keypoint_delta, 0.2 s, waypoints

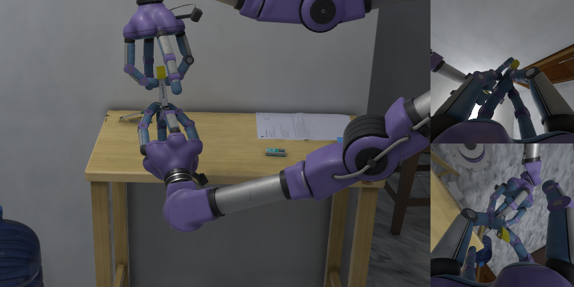R -106 538 1502, 15 95 -26, -94 5 -35, 10, tips 0 -15 162, 115 0 177, 0 15 162, -120 0 176. L -105 600 1510, -22 -48 85, -18 87 45, 0, tips 0 24 180, 15 1 180, -1 16 154, -17 0 181. Camera 853, 1 41 91, 100 -2 0

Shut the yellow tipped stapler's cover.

R490518530493496486512495493t500505497i500500500m500494496r503500501 L500500500499503502501496497t500503500i495499498m501497503r505500498
